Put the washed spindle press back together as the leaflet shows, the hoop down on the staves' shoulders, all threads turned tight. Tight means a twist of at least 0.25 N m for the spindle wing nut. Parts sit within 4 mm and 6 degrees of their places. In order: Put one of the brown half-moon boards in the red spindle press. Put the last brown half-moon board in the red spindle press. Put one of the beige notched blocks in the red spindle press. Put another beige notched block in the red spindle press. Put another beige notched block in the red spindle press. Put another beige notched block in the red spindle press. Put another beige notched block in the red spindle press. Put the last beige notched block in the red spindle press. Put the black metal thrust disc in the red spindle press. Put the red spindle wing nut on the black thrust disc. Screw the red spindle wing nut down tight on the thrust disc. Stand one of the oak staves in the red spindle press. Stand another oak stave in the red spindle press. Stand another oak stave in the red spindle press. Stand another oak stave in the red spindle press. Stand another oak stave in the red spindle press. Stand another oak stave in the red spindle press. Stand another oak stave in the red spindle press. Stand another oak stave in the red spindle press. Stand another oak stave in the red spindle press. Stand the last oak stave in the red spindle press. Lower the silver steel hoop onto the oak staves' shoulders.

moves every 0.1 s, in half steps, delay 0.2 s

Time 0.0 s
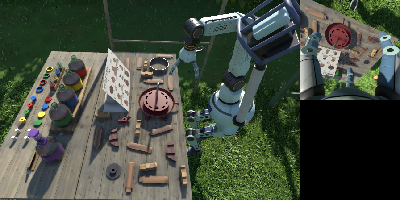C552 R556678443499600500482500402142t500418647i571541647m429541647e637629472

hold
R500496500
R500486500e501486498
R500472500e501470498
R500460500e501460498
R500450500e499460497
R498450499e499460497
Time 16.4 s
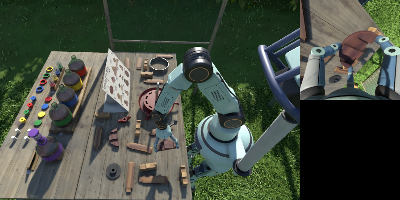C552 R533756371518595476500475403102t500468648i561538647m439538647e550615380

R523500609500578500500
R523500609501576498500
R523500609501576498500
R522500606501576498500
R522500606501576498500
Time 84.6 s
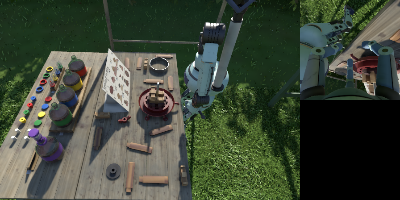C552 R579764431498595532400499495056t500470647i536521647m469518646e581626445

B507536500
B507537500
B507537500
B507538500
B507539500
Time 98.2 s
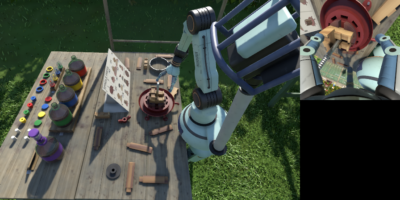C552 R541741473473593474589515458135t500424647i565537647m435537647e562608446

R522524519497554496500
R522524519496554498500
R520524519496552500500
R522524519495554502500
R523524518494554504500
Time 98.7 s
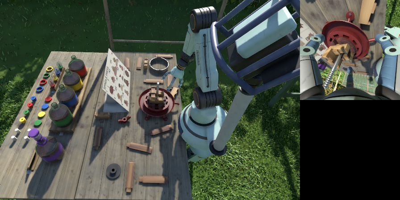C552 R547748479466593487557510418134t500425647i565537647m435537647e566610451

R522522519494552504500
R522524519491554505500
R520524519490554506500
R521524517491552509500
R521524517490552511500
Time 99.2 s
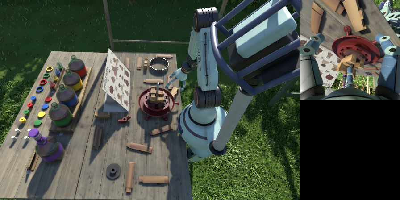C552 R553754484459591500509504400134t500425647i565537647m435537647e571614459

R521526517490552511500
R517528511489550513500
R515532505489550514500
R515536501486550515500
R514538498485550517500
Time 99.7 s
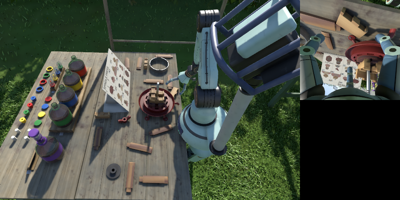C552 R559761489453587513460492408134t500425647i565537647m435537647e578621468

R512534499488544516500
R508528497491536514500
R506520496493526510500
R505512498495516506500
R502506501498508504500
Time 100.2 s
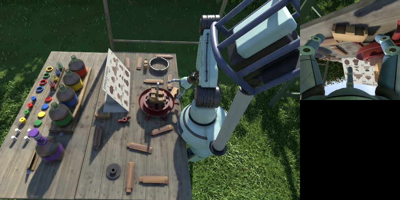C552 R562770489448582524429474435134t500425647i565537647m435537647e586633478

hold
hold
hold
hold
R496506503
R492512507500498500500
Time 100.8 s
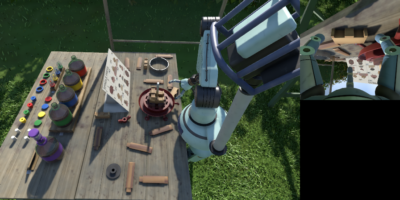C552 R563772489447581527425470441134t500425647i565537647m435537647e587636480

R486518511500496500500
R480524513500496500500
R480530513
R481530511
R487522509
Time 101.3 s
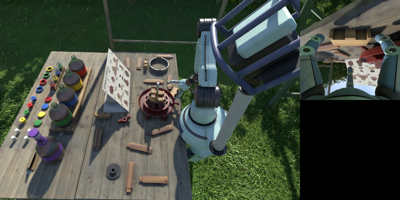C552 R559777492447581525426470439134t500425647i565537647m435537647e584640483

R491514505
R495508502
hold
hold
hold
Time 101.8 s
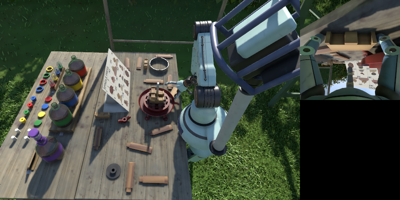C552 R556781493447581525426470439134t500425647i565537647m435537647e581645486

hold
Rt500502500i497498501
hold
Rt500502500
Rt500502500i498499500
Rt500502500
Rt500502500i498499500
Rt500503500i498499500
Ri498499500
Rt500503500i498499500
Rt500503500i498499500
Ri498499500
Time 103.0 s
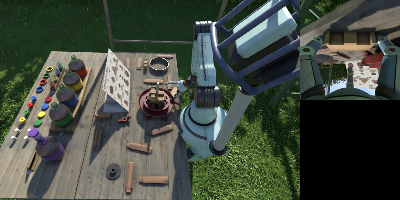C552 R556781493447581525426470439126t500431647i560535647m435537647e580645486

Rt500503500
Rt500504500
Rt500505501i498498500
R502500501t500506501
R504496506t500506501
R506492514500498500500
R510482520499498497500
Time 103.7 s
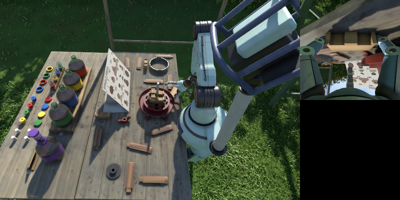C552 R556781493446581525426470439123t500435647i560535647m435537647e581645486

R511474523496498494500
R507466521495500491500
R505460518494500488500
R502458514492500485500
R502460514493500483500
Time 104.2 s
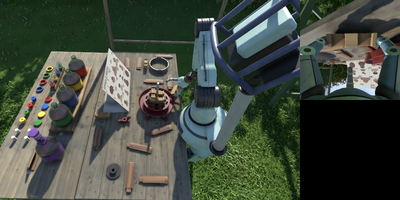C552 R559776498449583523426472439123t500437647i560536646m435537647e581638482

R501468512495500487500
R501478507495500491500
hold
hold
R500500500
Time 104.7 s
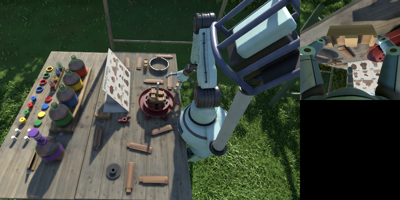C552 R559767502460590518423478441123t500437647i560536646m435537647e575626472

hold
hold
R496498503501492498500
R492498507499484497500
R488498512498474495500
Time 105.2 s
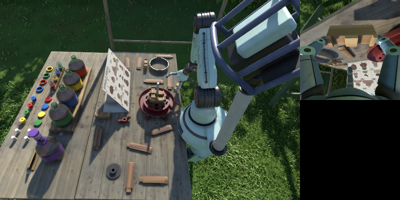C552 R559766502460590518423478441123t500437647i560536646m435537647e575626472

R481498515499462493500
R476496522500452491500
R473494524500446491500
R470494525501442489500
R470496525503442488500
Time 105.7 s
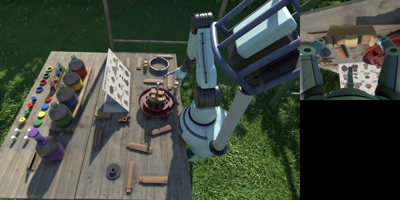C552 R555766505462592506442481421123t500437647i560536646m435537647e572627472

R465496525504442491500
R460496532504442491500
R453496537504442491500
R450498540506442492500
R447502541508442493500
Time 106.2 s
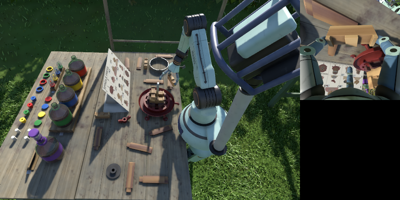C552 R546765512473596490491487401123t500437647i560536646m435537647e563630474

R447504541508444493500
R449508537507444495500
R453512533507442495500
R457514530509442495500
R457514530509442495500
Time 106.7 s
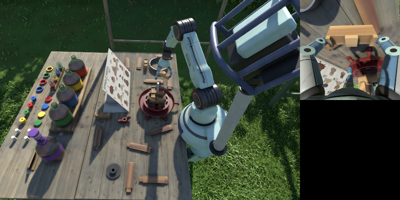C552 R532765523488598485544492410123t500437647i560536646m435537647e552639476

R458516526510448498500
R465522523512456499500
R474526516513466500500
R484530510513476500500
R491532505513488500500
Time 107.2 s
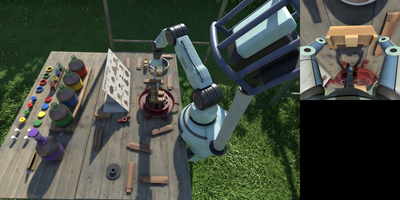C552 R521770531498599490582495443123t500437647i560536646m435537647e543648478

R496534498511496501500
R500526496506500501500
R501518498
R501510498503500499500
R501506498
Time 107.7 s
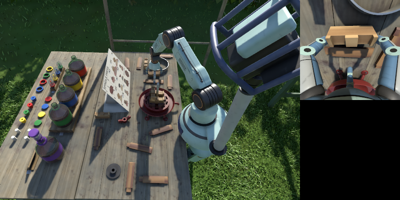C552 R519779532499600499588500453123t500437647i560536646m435537647e540652478

hold
hold
R500502500
hold
hold
R500500504494500499500
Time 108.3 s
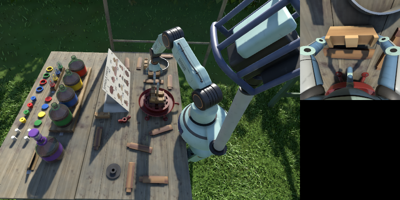C552 R519780532500600501588501453123t500437647i560536646m435537647e540652478

R500498509487500500500
R499498515480500499500
R500498518476500499500
R499500515479500498500
R500500509485500499500
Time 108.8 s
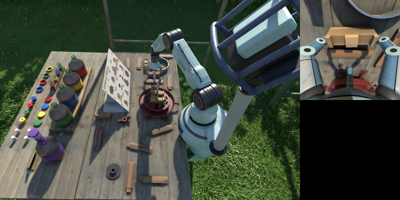C552 R519779534500599489588495453123t500437647i560536646m435537647e541657481

R500500504491500500500
hold
hold
R500500500
Rt500501501i501501501
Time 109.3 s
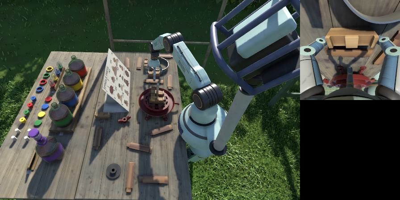C552 R519779535501598480588490454123t500437647i560537646m435537647e542664484

Rt500503502i500500501
Rt500504502i500500501
Ri501500500
Rt500500501i502500500
Rt500496499i502499500
hold
Rt500494499i501501500
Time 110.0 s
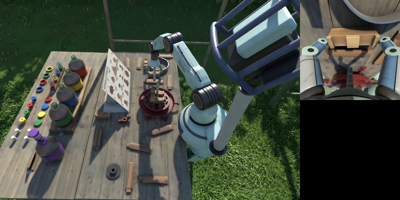C552 R519779535501598480588490454125t500438650i563539646m435537647e542664484

Rt500497500
Rt500496500i501501500
Rt500495499i501499500
Rt500495499
Rt500495499
Rt500496499
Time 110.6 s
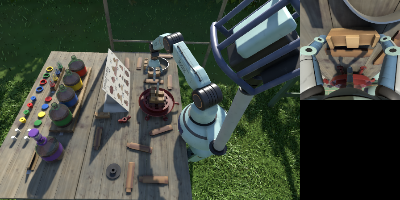C552 R519779535501598480588490454131t500430648i565539646m435537647e542664484

R500494500t500497499
R500484500
R500476500
R500470500
R500472500
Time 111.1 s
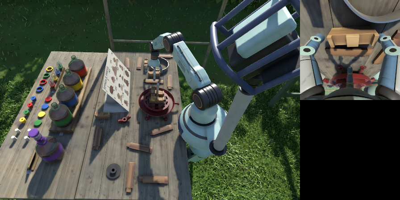C552 R519778535501598480588490454135t500424647i566538646m435537647e542663484

R500482500
R500490500
hold
hold
hold
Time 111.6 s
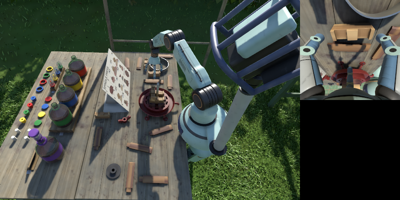C552 R519772535501598480588490454135t500424647i566538646m435537647e543659483

R498498504500490500500t500513500i489493500m510494500
R496496505502476501500
R493496505504456502500t500510500i490494500m510495500
R491494509504438502500t500505500i490494500m510495500
R489492513504424502500t500504500i489494500m510495500
